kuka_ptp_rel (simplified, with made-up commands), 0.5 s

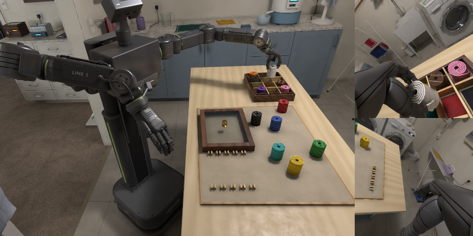R joints -23 128 28 118 91 -49 55, 503 -265 270, 0 0 -100, 100 0 0, 81, tips 13 -10 103, 18 89 104, 3 90 105, -11 90 102, -24 88 86. L joints 86 85 -87 72 64 -62 48, 473 677 152, 1 0 -100, -59 -81 0, 44, tips 12 -10 105, 20 -66 105, 5 -66 106, -9 -35 47, -18 -35 43. Torso joints 733. Base. Camera 903 -594 723, -56 58 -59, 75 66 -7

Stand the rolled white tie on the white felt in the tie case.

R: PTP_REL {A1 -0.06, A2 0.02, A3 0.01, A4 -0.06, A5 0.02, A6 0.03, A7 -0.04}
L: PTP_REL {A1 -3.28, A2 3.38, A3 -0.51, A4 -6.53, A5 3.15, A6 4.58, A7 -3.12}
L: GRIP(28.9)
